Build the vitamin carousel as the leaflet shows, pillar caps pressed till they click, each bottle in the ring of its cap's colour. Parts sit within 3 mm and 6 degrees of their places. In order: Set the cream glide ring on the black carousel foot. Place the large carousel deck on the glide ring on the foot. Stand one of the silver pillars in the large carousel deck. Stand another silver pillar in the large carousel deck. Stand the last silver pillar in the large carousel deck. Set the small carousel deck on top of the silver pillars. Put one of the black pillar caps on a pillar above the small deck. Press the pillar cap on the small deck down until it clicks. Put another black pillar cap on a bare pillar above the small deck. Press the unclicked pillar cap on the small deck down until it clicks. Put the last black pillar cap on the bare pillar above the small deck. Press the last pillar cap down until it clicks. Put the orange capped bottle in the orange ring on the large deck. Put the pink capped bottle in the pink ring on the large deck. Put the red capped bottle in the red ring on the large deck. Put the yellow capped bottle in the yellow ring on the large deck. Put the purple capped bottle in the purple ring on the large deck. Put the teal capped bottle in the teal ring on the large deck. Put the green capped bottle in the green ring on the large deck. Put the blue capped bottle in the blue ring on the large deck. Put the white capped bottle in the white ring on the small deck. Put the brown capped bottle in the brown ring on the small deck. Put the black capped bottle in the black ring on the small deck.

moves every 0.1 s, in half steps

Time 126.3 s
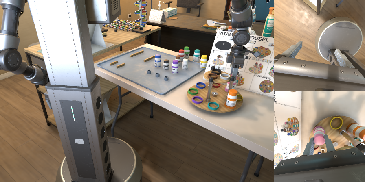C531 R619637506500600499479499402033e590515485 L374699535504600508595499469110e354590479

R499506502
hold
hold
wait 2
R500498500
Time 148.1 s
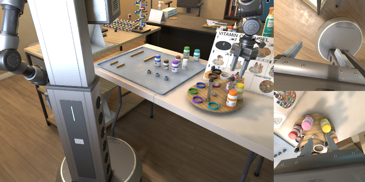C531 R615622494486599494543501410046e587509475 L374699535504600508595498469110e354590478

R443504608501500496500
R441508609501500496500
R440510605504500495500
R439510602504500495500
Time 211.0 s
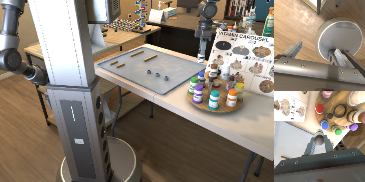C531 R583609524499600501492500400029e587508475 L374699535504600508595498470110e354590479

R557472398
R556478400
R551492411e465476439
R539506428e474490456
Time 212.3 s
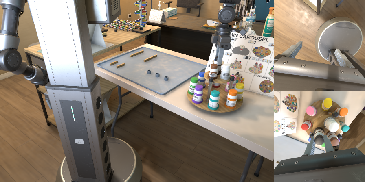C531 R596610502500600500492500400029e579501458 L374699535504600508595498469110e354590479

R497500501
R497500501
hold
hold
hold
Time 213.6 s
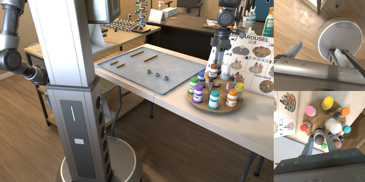C531 R596613503500600499492499400041e580503460 L374699535504600508595498470110e354590479

hold
R500500500
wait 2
R500490500
R503476497
R514452488
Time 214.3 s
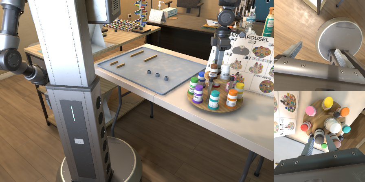C531 R596613503500600499492499400041e580502459 L374699536504600508595499470110e354590479

R529438474500500500540
R549436457500500500540e475474467
R567448441500500500540e477478472
R580462433500500500540e485482483
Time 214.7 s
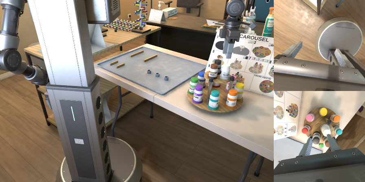C531 R604601495500600500492500400058e575497453 L374699536504600508595498470110e354590479

R585472430500500500540e494488494
R585478430500500500538
R585478428
R586480426
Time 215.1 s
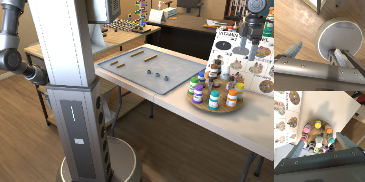C531 R620596482499600500492500400110e575495454 L374699535504600508595498470110e354590479

R585480428
R580482433
R572484443499500497500
R553490458
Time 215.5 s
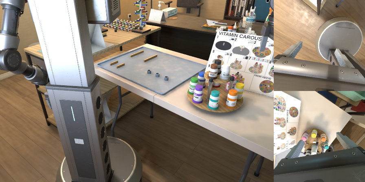C531 R636592469499600500493500400110e580495461 L374699535504600508595498469110e354590479

R534494473
R515498486
hold
R500500500
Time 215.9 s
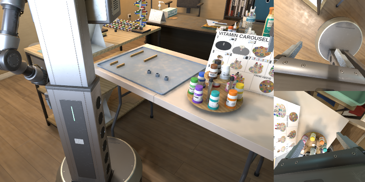C531 R640592466500600500493500400110e581497464 L374699536504600508595498469110e354590479

hold
hold
hold
hold
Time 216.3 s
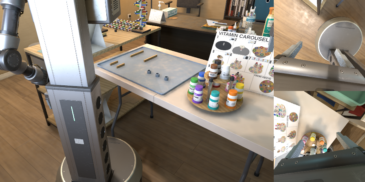C531 R640592466500600500492500400110e582497464 L374699535504600508595499469110e354590479

hold
hold
hold
hold
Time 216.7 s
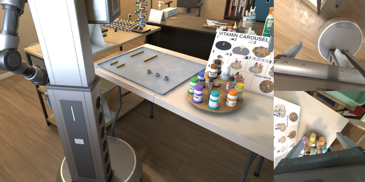C531 R640592466500600500492500400110e581497464 L374699535504600508595498469110e354590479

done
